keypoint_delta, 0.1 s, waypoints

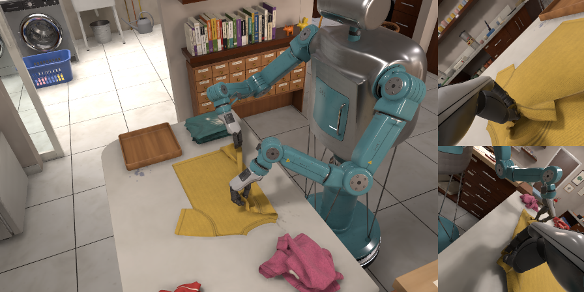R 15 845 1108, 11 99 4, 29 0 -96, 0, tips 15 42 122, 20 57 125, 3 56 124. L 16 864 811, 0 100 0, 94 0 35, 0, tips 14 -37 126, 21 -51 126, 3 -48 124. Base. Camera 899, -4 61 79, 100 7 0

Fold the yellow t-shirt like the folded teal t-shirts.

R540518514481502495481502495t503523489i500483493m501494497 L501500500500500499500500499t505464483i498522490m502508495 B500500500
